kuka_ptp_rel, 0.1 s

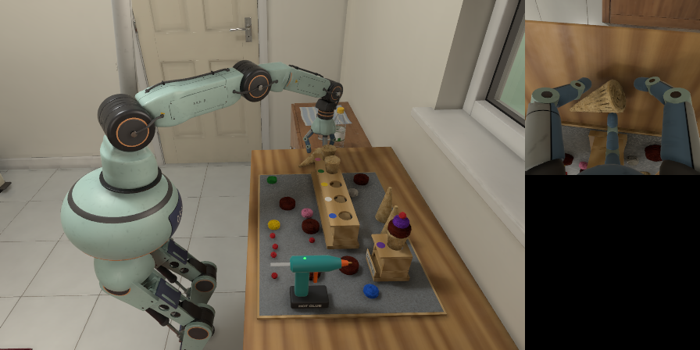R joints -31 72 35 -5 72 61, 553 354 781, -8 -5 -100, 88 -47 -5, 70, tips 0 -43 147, 38 22 147, -37 22 147. Torso joints 259. Base. Camera 305 -843 1487, 1 83 -56, 100 -3 -3

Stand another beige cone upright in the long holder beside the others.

PTP_REL {A1 0.08, A2 -0.08, A3 0.42, A4 -0.02, A5 -0.36, A6 -0.22}
GRIP(59.8)
